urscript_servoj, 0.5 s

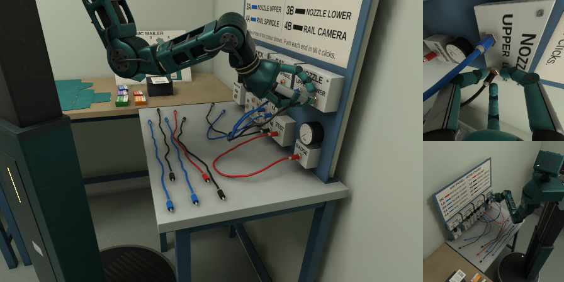R joints 74 16 97 25 -88 6, 315 -508 231, 49 -78 -38, -22 -53 82, 27, tips 0 -22 153, 19 11 153, -19 11 152. Torso joints 840. Base. Camera -360 -697 444, 73 50 -46, 57 -82 2
servoj([1.2883, 0.2729, 1.7015, 0.4380, -1.5320, 0.1032])
rq_move(208)
set_thumb([0.000, -0.022, 0.153])
set_index([0.019, 0.011, 0.153])
set_middle([-0.019, 0.011, 0.152])
set_torso([0.840])
set_base([0.000, 0.000, 0.0000])

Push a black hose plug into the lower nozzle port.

servoj([1.4493, 0.2566, 1.5052, 0.7541, -1.3791, -0.4014])
rq_move(210)
set_thumb([0.000, -0.021, 0.153])
set_index([0.019, 0.011, 0.152])
set_middle([-0.018, 0.011, 0.152])
set_base([0.000, 0.000, -0.0001])
